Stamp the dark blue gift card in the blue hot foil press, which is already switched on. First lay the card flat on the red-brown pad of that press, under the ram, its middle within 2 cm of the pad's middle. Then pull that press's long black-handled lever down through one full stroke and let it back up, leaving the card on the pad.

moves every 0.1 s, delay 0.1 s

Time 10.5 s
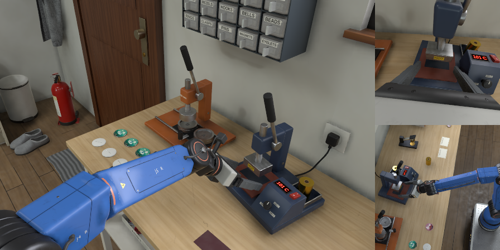C535 R548679439569561540551500414108

R479447482509506503500
R491441488516513509490
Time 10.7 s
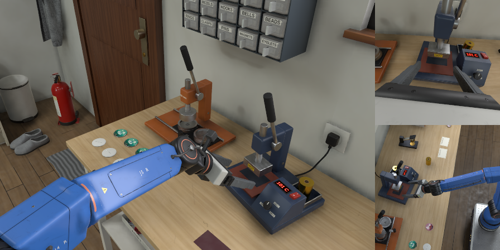C535 R542672434569559541550501414108

R496440491522519514500
R497442492526522516495
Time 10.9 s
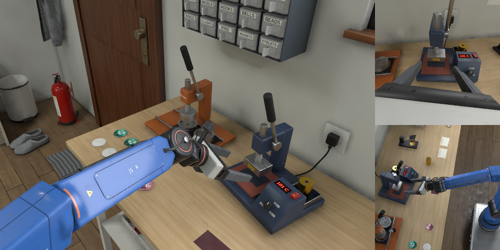C535 R540660431570559542542514410098

R497443492527523516500
R497443492528524516494
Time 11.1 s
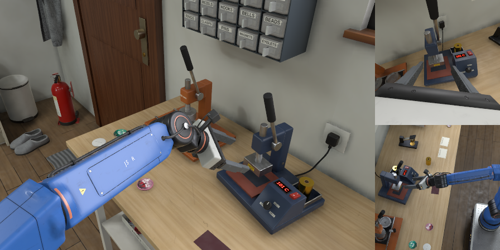C535 R539647430569559542525535410093

R497443492528524516500
R497443492528524515494
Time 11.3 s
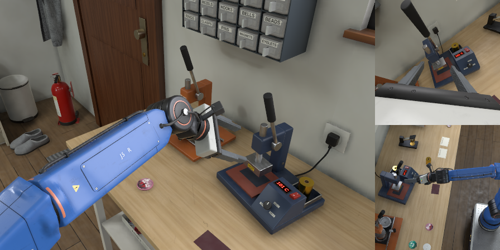C535 R538636428569559541504554416087

R497443492528523515500
R497443492527523515497
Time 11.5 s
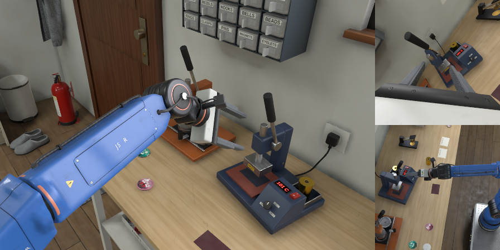C535 R538624426569559541482570430081

R499441492523520513500
R502443495518515510500
